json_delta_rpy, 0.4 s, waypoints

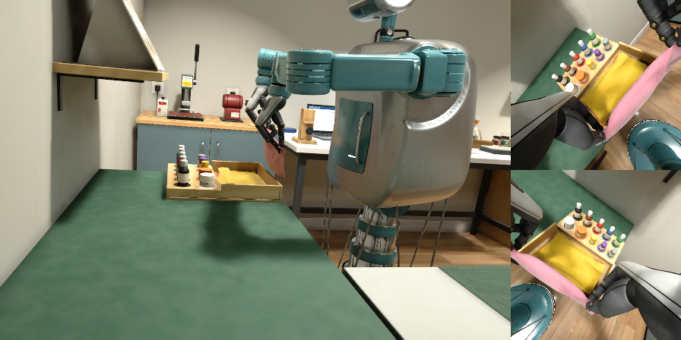R 320 -248 984, -49 16 -86, 86 -8 -50, 0, tips 15 41 125, 16 54 126, 6 45 63. L 329 -58 959, -49 10 -87, -86 11 50, 0, tips 14 -40 124, 16 -54 126, 6 -45 62. Base. Camera 666 1004 1131, -24 -94 -22, -97 23 9

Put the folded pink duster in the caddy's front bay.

{"right": {"position": {"x": 77.4, "y": 0.8, "z": -91.9}, "rotation": {"roll": -0.9, "pitch": -21.4, "yaw": 3.7}, "thumb": {"thumb_x": 2.4, "thumb_y": 20.8, "thumb_z": -8.5}, "index": {"index_x": 4.6, "index_y": -24.0, "index_z": -10.6}, "middle": {"middle_x": 0.0, "middle_y": 0.0, "middle_z": -0.1}}, "left": {"position": {"x": 68.3, "y": 2.9, "z": -70.7}, "rotation": {"roll": -1.4, "pitch": -22.9, "yaw": 5.2}, "thumb": {"thumb_x": 3.6, "thumb_y": -19.2, "thumb_z": -7.8}, "index": {"index_x": 4.7, "index_y": 22.9, "index_z": -9.8}, "middle": {"middle_x": 0.0, "middle_y": 0.0, "middle_z": -0.1}}, "base": {"forward": 0.1, "left": 0.1, "turn_left": 0.0}}
